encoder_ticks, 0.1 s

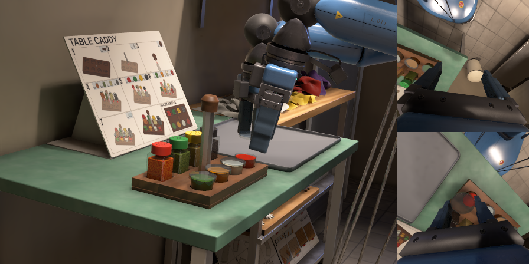R joints -19 -8 103 0 -95 -23, 372 -119 98, 1 -1 -100, -67 75 -1, 53. L joints 6 -33 134 0 -91 1, 267 238 174, 17 3 -98, -12 99 0, 94. Torso joints 830. Base. Camera 46 1284 422, 30 -93 -23, -94 -32 8
1835,1957,3221,2043,971,1784,53,2121,1667,3576,2044,1015,2054,94,830,0,0,2048

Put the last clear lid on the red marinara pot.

1791,1975,3180,2047,993,1818,51,2119,1666,3577,2044,1015,2056,94,830,0,0,2048
